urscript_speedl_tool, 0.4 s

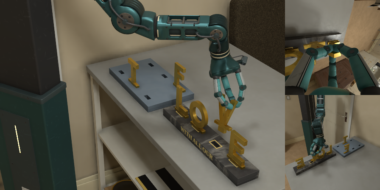R 277 730 1173, 28 82 -50, 1 -52 -85, 4, tips 0 -5 152, 5 3 152, -17 10 151. Base. Camera 895, 0 51 86, 100 1 0

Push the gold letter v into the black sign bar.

speedl(in_tool([-0.097, 0.061, 0.055, 0.34, 0.20, 0.33]), a=5)
rq_move(182)
set_thumb([0.000, 0.000, 0.000])
set_index([0.000, 0.000, 0.000])
set_middle([0.000, 0.000, 0.000])
set_base([0.000, 0.000, 0.000])
